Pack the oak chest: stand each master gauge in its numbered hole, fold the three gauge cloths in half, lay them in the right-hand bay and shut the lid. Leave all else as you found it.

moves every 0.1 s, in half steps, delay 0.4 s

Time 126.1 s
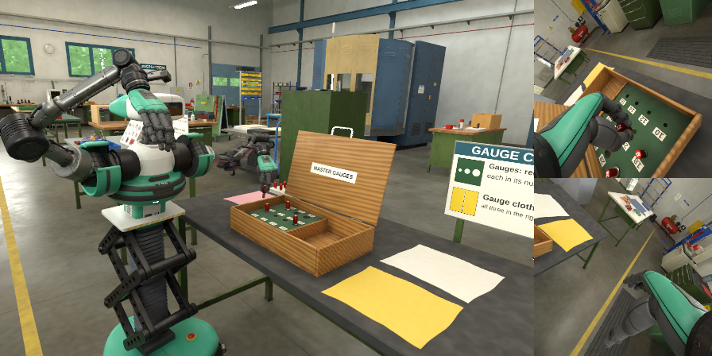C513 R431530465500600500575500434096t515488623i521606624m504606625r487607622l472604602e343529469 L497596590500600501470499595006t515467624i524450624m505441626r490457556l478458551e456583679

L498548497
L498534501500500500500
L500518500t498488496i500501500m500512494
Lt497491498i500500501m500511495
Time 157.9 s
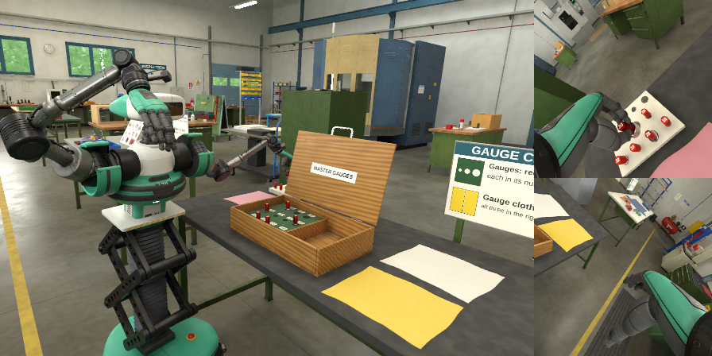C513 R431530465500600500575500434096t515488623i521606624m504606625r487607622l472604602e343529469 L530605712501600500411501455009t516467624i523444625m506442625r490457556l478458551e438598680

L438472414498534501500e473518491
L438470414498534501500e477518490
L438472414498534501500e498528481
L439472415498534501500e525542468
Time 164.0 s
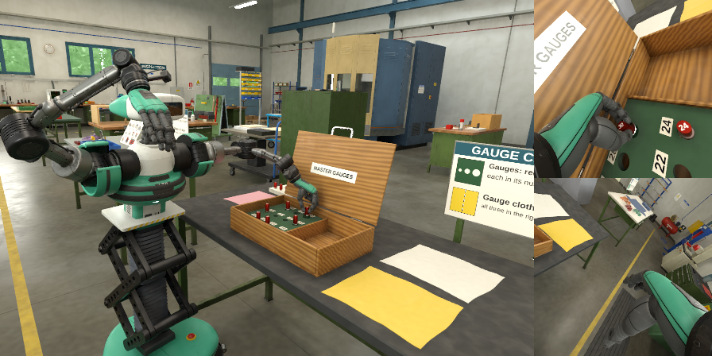C513 R431530465500600500575500434096t515488623i521606624m504606625r487607622l472604602e343529469 L545617590501600499400501509009t516467624i524444625m507442625r490457556l478458551e476566667

hold
Lt500488496i499505498m499507496
Lt500496499i500502499m500503499
Lt500501500i500499500m500499500
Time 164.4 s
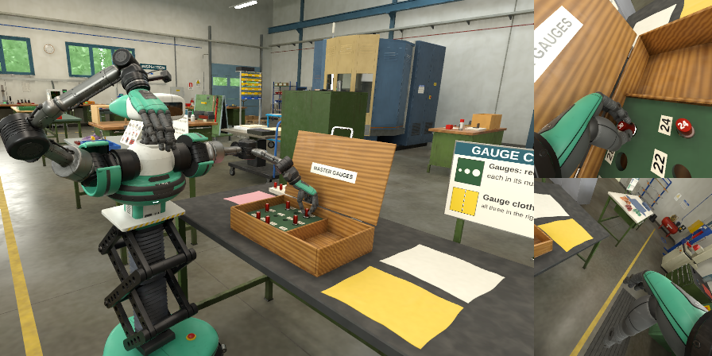C513 R431530465500600500575500434096t515488623i521606624m504606625r487607622l472604602e343529469 L545619590501600499400501509009t516467624i524444625m507442625r490457556l478458551e476566667

Lt500501500i500498500m500499500
Lt500502500i500498500m500498500
L500500500t500502500i500498500m500498500
Lt500505500i500493500m500494500r500501501l500501501
Li500492500m500494500r500501502l500500503
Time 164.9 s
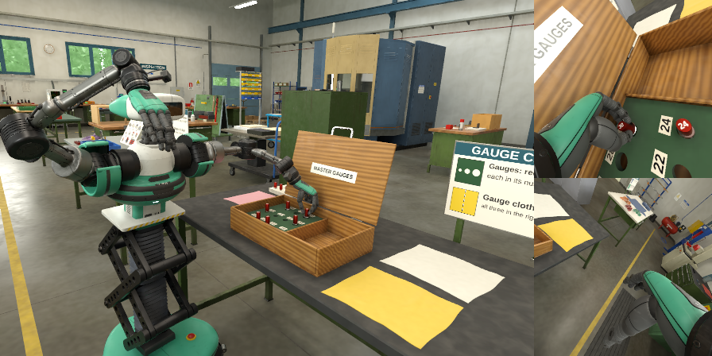C513 R431530465500600500575500434096t515488623i521606624m504606625r487607622l472604602e343529469 L545619590501600499400501509011t516469624i524443625m507441625r490457556l478458551e476566667

Lt500502500r500502506l500501504
Lr500501504l501503504
Lt499500500m499499500l501502505
Lr500502503
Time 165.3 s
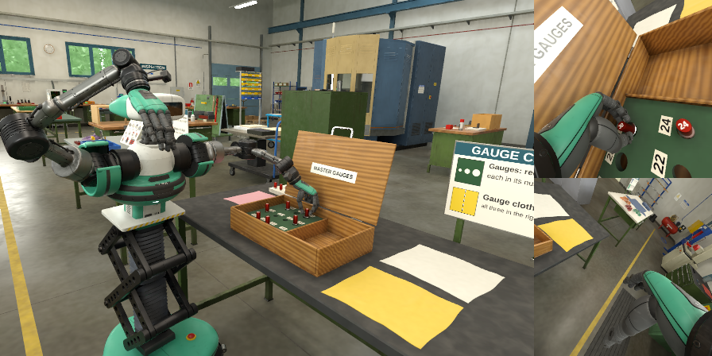C513 R431530465500600500575500434096t515488623i521606624m504606625r487607622l472604602e343529469 L545619590501600499400501509021t516473624i524438625m507436625r490458556l478459552e476566667

Li499499500
Lr500501503l500500502
hold
L500498500
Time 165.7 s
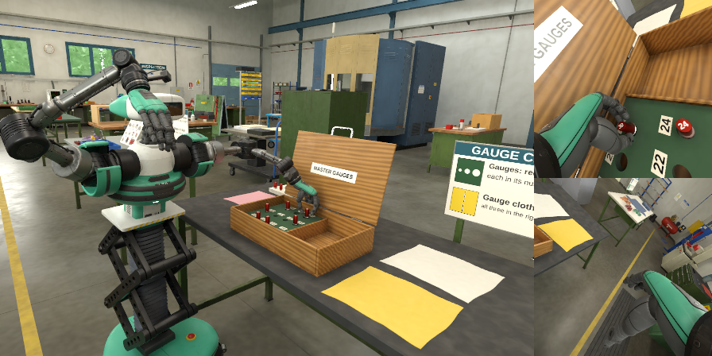C513 R431530465500600500575500434096t515488623i521606624m504606625r487607622l472604602e343529469 L545619590501600499400501509026t515474624i524433625m506433625r490459561l479461557e476566667

L500490500r500499501
L498478501r500499501
L497458502r500499501
L491442507500502500500
L470438523500506500500
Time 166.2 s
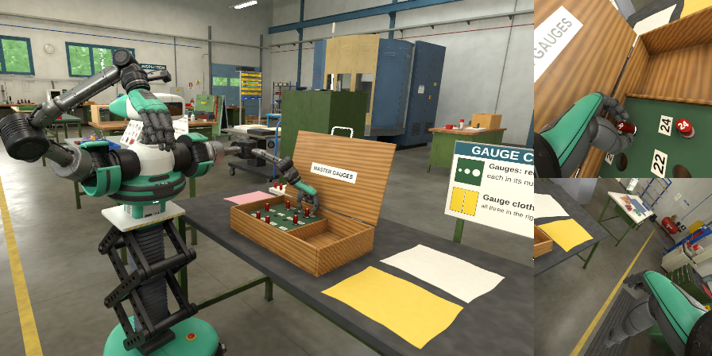C513 R431530465500600500575500434096t515488623i521606624m504606625r487607622l472604602e343529469 L545619590501600499400501509026t515474624i523433625m506433625r490461565l478461560e476566667

L446440542501510502500e451530541
L429446555501514502500e437546549
L424448559501514502500
L424452562501514502500
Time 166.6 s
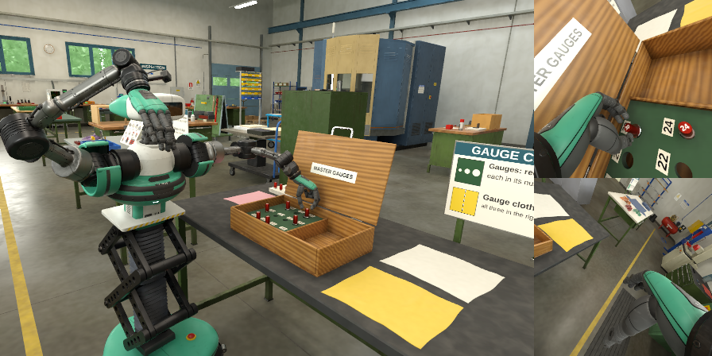C513 R431530465500600500575500434096t515488623i521606624m504606625r487607622l472604602e343529469 L544612591501600499400501510026t515474624i523433625m506433625r490460566l478461560e475566668

L425454561501514502500
L426458565501514502500e433550522
L427460569501512502500
L429466575501510502500
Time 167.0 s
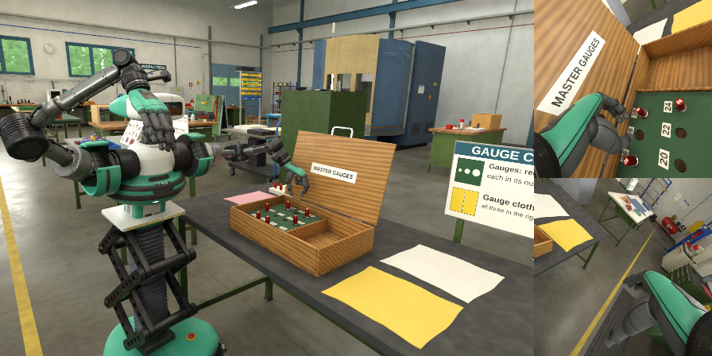C513 R431530465500600500575500434096t515488623i521606624m504606625r487607622l472604602e343529469 L532600601501600499402501518026t515474624i523433625m506433625r490460566l478461560e464574676

L433474580e428548508
L438482586e427552501
L440488589e428550495
L446496593e427546491
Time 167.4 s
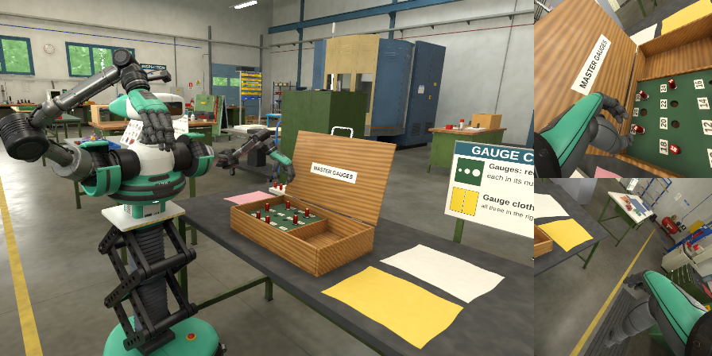C513 R431530465500600500575500434096t515488623i521606624m504606625r487607622l472604602e343529469 L517591613501600499404501527026t515474624i523433625m506433625r490460566l478461560e450584682

L450500595501498502500e429542487
L461504596500494503500e442532484
L471506593501490502500e469542476
L492514595501486502500e518564458
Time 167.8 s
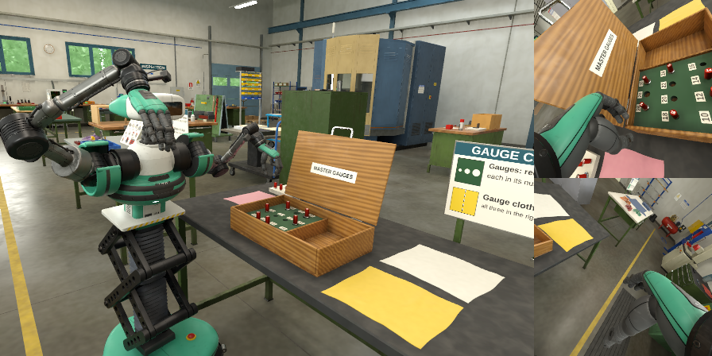C513 R431530465500600500575500434096t515488623i521606624m504606625r487607622l472604602e343529469 L504587630501600500404501529026t515474624i523433625m506433625r490460566l478461560e434594682

L512520597501482502500e555572447
L534528593500478503500e548548460
L552532586501474502500e512508493
L564532579503470500500e480474523
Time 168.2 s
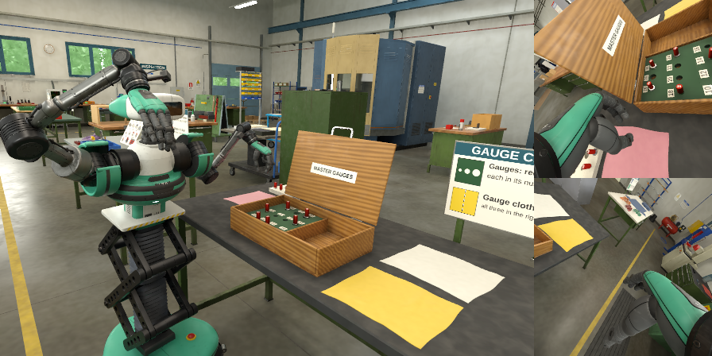C513 R430530465500600500575500434096t515488623i521606624m504606625r487607622l472604602e343529469 L496588649501600500403501526026t515474624i523433625m506433625r490460566l478461560e422603679

L569534576503470500500e467452539
L572534573502470499500e481452535
L575536573502470499500e506468521
L577536572502468499500e526482510
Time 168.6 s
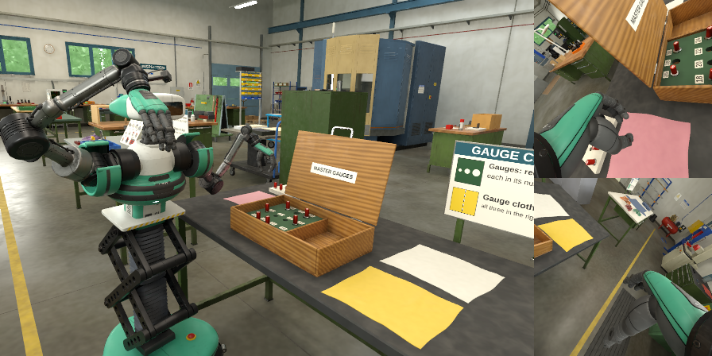C513 R431530465500600500575500434096t515488623i521606624m504606625r487607622l472604602e343529469 L501593668500600499401500511026t515474624i523432625m506433625r490460566l478461560e430612672

L577536572502470499500e535482509
L574536572502470499500e539480508
L574534572502470499500e544480504
L575534571503468498500e548476503
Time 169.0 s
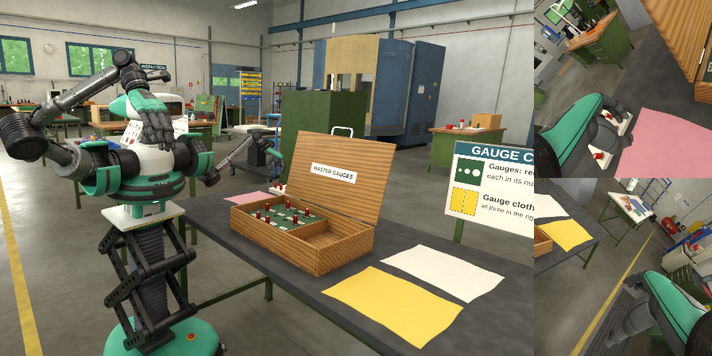C513 R430530465500600500575500434096t515488623i521606624m504606625r487607622l472604602e343529469 L515600683499600499400499491026t515474624i523432625m506433625r490460566l478461560e427604678

L575536571503470498500e554474501
L568540564503472498500
L557542554502476499500
L537538535502484499500
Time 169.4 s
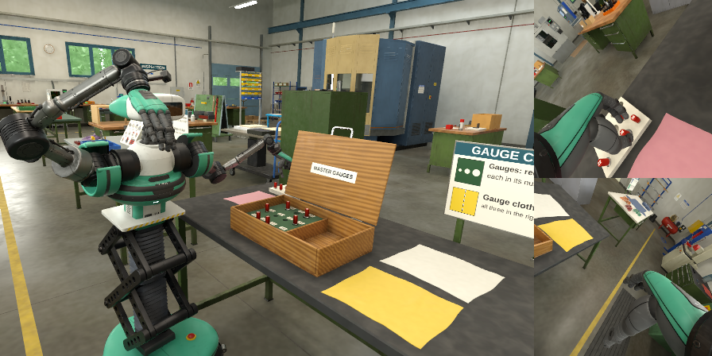C513 R431530465500600500575500434096t515488623i521606624m504606625r487607622l472604602e343529469 L530607697499600499404499471026t515474624i523432625m506433625r490460566l478461560e435600679

L518530516
L504518505
hold
hold
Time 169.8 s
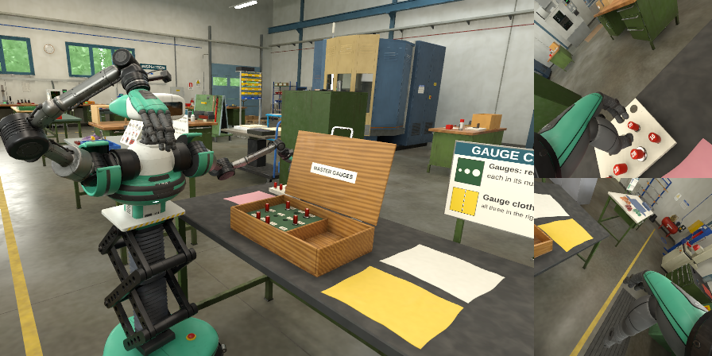C513 R431530465500600500575500434096t515488623i521606624m504606625r487607622l472604602e343529469 L543615710499600499412499453026t515474624i523432625m506433625r490460566l478461560e445595679

hold
hold
hold
hold
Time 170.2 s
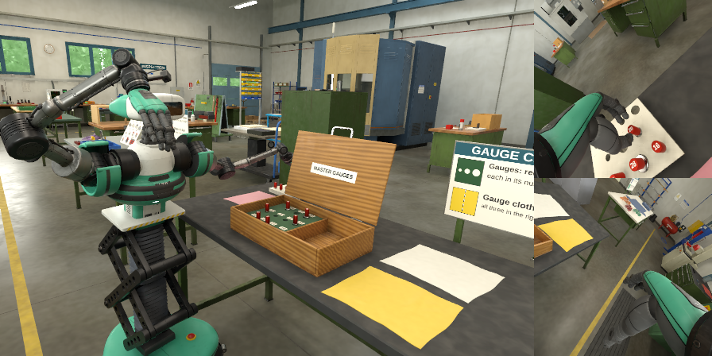C513 R431530465500600500575500434096t515488623i521606624m504606625r487607622l472604602e343529469 L545619712500600500413500451026t515474624i523432625m506433625r490460566l478461560e446595679

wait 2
L502500499
L500508497
L500518497
L500530497
L500534497
L499530498e495516494
L500520500
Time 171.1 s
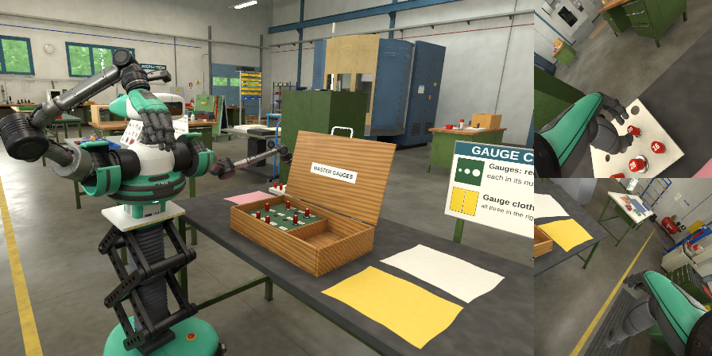C513 R431530465500600500575500434096t515488623i521606624m504606625r487607622l472604602e343529469 L545620712500600500413500450026t515474624i523432625m506433625r490460566l478461560e446595679

L500510500
hold
hold
hold
